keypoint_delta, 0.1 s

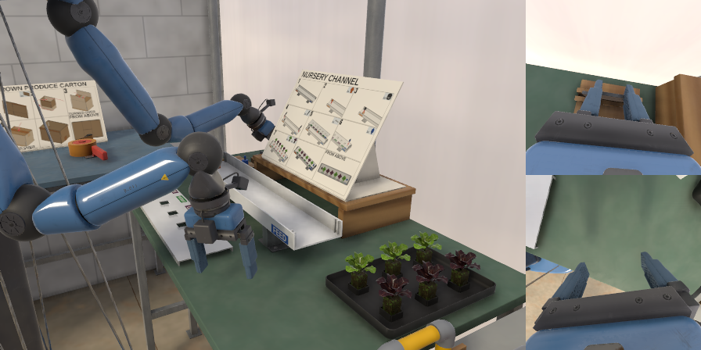R -76 412 679, 14 99 6, 92 -10 -38, 94. L 58 394 1480, 61 72 32, 47 0 -88, 39. Base. Camera 1321, -1 33 95, 100 2 0

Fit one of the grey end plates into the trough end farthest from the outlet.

R500500500 L487467496497499500508499488 B500500500
